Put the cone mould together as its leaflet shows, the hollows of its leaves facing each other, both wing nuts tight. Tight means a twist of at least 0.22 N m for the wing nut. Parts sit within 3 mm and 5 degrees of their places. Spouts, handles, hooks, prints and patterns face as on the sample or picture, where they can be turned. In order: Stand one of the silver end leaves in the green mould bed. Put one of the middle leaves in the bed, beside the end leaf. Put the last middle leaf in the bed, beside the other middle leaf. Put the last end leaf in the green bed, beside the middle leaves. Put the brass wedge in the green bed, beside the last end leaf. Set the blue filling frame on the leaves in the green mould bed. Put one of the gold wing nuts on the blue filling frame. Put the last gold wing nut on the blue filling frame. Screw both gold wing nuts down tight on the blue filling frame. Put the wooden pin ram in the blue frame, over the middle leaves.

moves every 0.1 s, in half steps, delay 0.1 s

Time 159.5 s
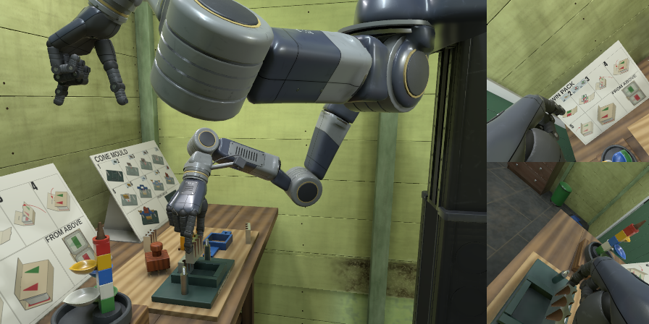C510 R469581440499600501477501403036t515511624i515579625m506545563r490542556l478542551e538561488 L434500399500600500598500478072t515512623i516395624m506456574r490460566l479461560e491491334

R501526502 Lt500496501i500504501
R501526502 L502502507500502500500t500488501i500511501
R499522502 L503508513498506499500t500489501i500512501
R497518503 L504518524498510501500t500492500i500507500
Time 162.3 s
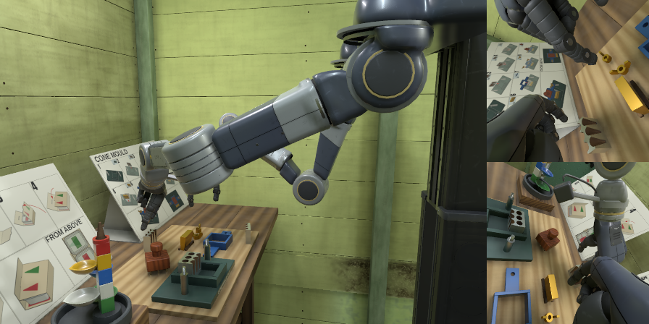C510 R468573502500600500421500439046t515505625i515588626m506543574r490540566l479539559e547563498 L431585487464593500498499400049t515497625i515409625m506457574r490460566l478461560e481525392

R502498532500510500500 L501512511501506502500
R503498513
hold
R501498496502500501500
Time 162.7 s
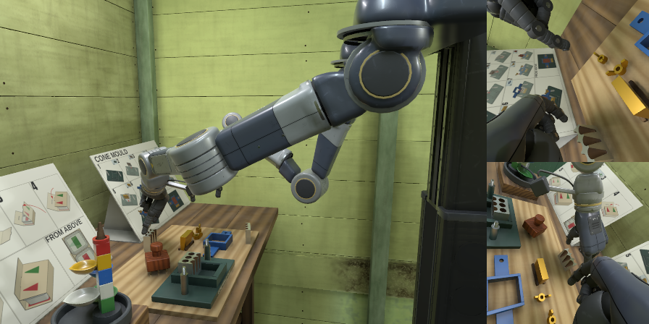C510 R468573511500600499415500447046t515505625i515588626m506543574r490540566l479539559e546563499 L431588490463593503493500400049t515497625i515409625m506457574r490460566l478461560e482526396

hold
hold
hold
L505498497
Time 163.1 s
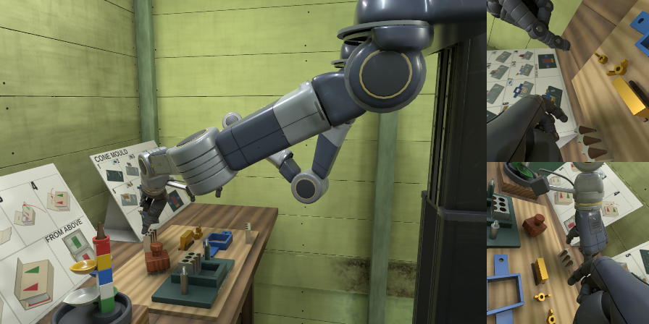C510 R468573511500600500415500447046t515505625i515588626m506543574r490540566l479539559e546563499 L431588490463593503493500400049t515497625i515409625m506457574r490460566l478461560e482526396

R501498496 L505496497
hold
hold
hold
L501508496
